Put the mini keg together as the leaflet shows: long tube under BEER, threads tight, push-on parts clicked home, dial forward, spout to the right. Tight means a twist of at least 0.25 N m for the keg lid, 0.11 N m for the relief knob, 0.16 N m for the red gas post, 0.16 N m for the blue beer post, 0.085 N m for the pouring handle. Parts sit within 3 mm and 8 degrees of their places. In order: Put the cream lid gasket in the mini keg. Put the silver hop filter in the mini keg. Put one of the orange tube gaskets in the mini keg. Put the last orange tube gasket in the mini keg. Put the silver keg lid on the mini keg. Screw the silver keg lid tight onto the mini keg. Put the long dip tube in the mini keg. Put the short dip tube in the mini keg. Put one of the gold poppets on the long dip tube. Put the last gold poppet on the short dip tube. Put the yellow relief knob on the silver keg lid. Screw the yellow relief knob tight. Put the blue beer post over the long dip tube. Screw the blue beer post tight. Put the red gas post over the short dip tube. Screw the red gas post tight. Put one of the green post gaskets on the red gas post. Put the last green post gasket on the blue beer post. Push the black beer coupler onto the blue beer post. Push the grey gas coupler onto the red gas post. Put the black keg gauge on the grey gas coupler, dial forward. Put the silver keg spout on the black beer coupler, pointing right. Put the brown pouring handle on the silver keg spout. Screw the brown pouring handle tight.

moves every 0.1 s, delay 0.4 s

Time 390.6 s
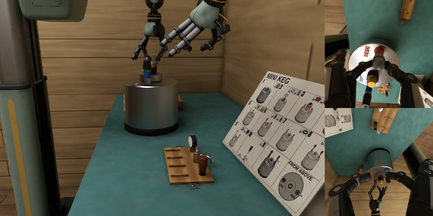C516 R528512447477587544412500453033t500474629i523599633m500524630r477603629e478424384 L493525537498600501600502507020t500520644i523419644m500482646r477412641e483421601

hold
Rt500499503m500502503
Rt500490511m500512511
Rt500472518m500530517
Rt500458514m500538514
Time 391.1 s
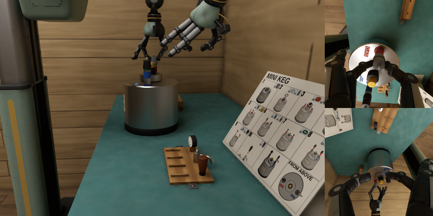C516 R528512447477587544412500453033t500474629i523599633m500524630r477603629e478424384 L493525537498600501600502507020t500520644i523419644m500482646r477412641e483421601

Rt500461506m500533506
Rm500521500
Rt500487497m500511498
Rt500495499
hold
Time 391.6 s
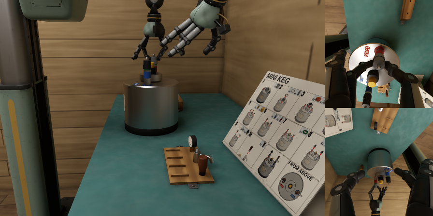C516 R528512447477587544412500453108t500437647i523599633m500563648r477603629e478424384 L493525537498600501600502507020t500520644i523419644m500482646r477412641e483421601

R498502501t500503500m500497500 Lt500488496m500520492
R498507502498501499500t500507500m500493500 L499499502t500500499m500501500
R498517502495503497500t500510500m500490500 Lt500501500m500499500
R499530503492504496500t500511500m500489500
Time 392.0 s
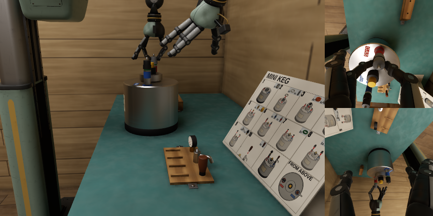C516 R528512447477587544412500453126t500425645i523599633m500573647r477603629e478424384 L493525537498600501600502507020t500520644i523419644m500482646r477412641e483421601

R499540503490505495500t500509500m500489500 L499500501t500500499
R499544504489505495500t500507499m500489500 L499500501t500500499m500500499
R498546504488506495500t500506499m500489500 L499495501t500504500i500499499m500495500r500499499
R498547504487506494500t500506499m500489500 L499487501t500510501i500489493m500490500r500492495
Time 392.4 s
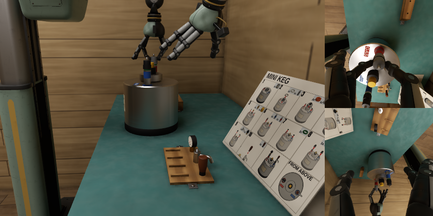C516 R527520447481590539410500456111t500435646i523599633m500563647r477603629e479426384 L493525537498600501600502507025t500522645i523419644m500480647r477412641e483421601

R499546504487506494500t500507500m500489500 L501481503i500487492r500489492
R499547504488506495500t500508500m500489500 L506478508499503500500t500505500i500487491m500495500r500490492
R499545504488506496500t500509500m500488500 L516481515495508500500t500502500i500488491m500499500r500492493e483490521
R499541504488506496500t500509500m500488500e517527526 L528489524491514500500i500490493r500495495
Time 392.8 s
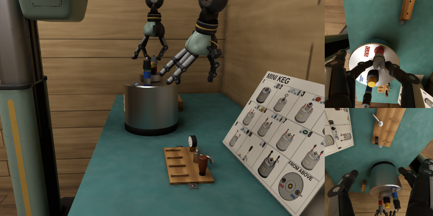C516 R528541448491597523407500464090t500442645i523599633m500550647r477603629e484434389 L493522537498600501600502507032t500525644i523417643m500475647r477411640e483419602

R499535503490504496500t500509500m500488500e511529520 L536494532489517500500r500496496
R499527503495502498500t500509500m500488500e505525512 L539496534489518500500i500497497
R498520501498501499500t500509500m500495500 L539496533489518501500
R498516499t500509500m500495500 L539496532489519502500i500498498
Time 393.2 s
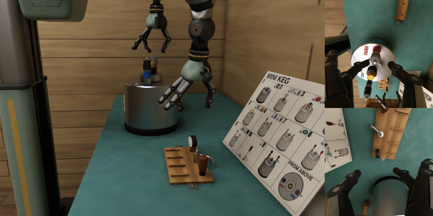C516 R528559449497600508404499472071t500450645i523599633m500538647r477603629e492444399 L499515541498600496600502498043t500531645i523403633m500470647r477401632e476416611

R499510498t500510500 L540495532489519503500i500498498r500500501
Rt500511500 L540496532490519504500
R499500500 L538497530491518504500r500500501
Rt500506499i500503497m500489497r500498502 L535497528492516505500e533499453
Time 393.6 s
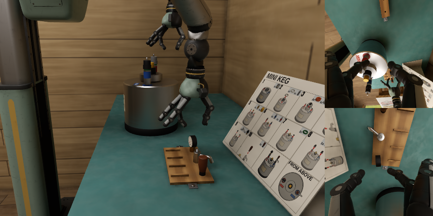C516 R528571450500600500403500475050t500459645i523599633m500527647r477603629e494453403 L516514556492598480596501471042t500531645i523401632m500471647r477398629e470419619

Rt500502500i500504496m500499500r500499500 L530496523493514504500i500497498e533501447
Rt500504500r500500499 L521496515495510502500r500499499
Ri500502498m500505501r500501499 L511498508498505501500i500496496r500498498
L503498503499502500500i500497497
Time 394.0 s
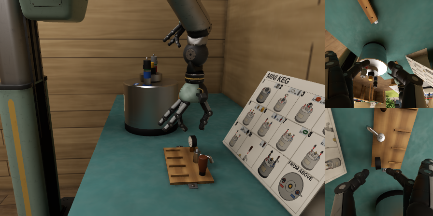C516 R528573450500600500403500475035t500470645i523599633m500523646r477603629e494453403 L535513571476592468582502443042t500531645i523402633m500471647r477398630e480419606

L498499501
Ri500506495
Ri500506495
Ri500506494
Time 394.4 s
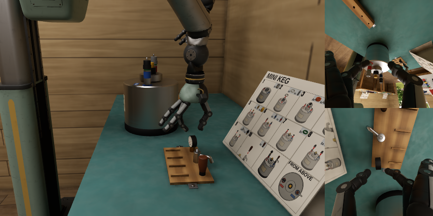C516 R528573449500600500403500475032t500473645i523598634m500523647r477603629e493453403 L542512575471589466576501435042t500531645i523399631m500471647r477399631e487420594

Ri500503497
hold
Ri500503497
hold
